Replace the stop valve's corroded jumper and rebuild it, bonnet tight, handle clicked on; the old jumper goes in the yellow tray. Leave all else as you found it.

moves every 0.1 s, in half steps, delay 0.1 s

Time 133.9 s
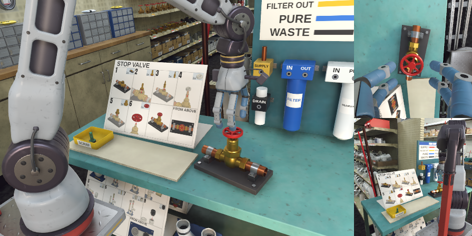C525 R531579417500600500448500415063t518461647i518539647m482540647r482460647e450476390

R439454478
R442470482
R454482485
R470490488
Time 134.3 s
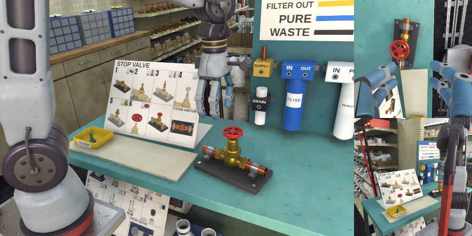C525 R519570414500600500448500415063t518461647i518539647m482540647r482460647e436472386

R485494493
R495498497
hold
hold
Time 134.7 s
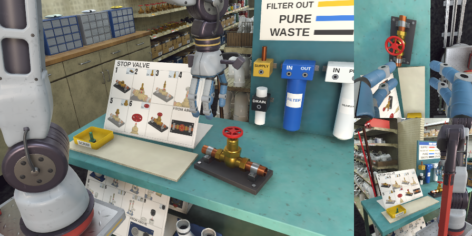C525 R516569412500600500448500415063t518461647i518539647m482540647r482460647e431471384

hold
hold
hold
hold
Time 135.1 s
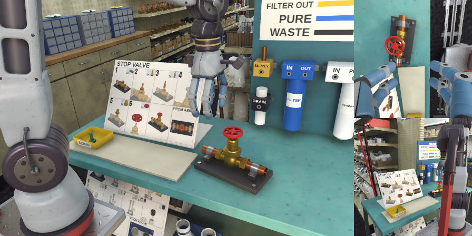C525 R516569412500600500448500415063t518461647i518539647m482540647r482460647e432471384

hold
hold
hold
hold
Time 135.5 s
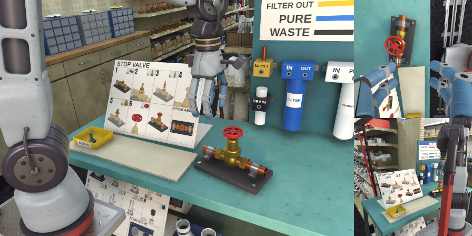C525 R516569412500600500448500415063t518461647i518539647m482540647r482460647e432471384

done
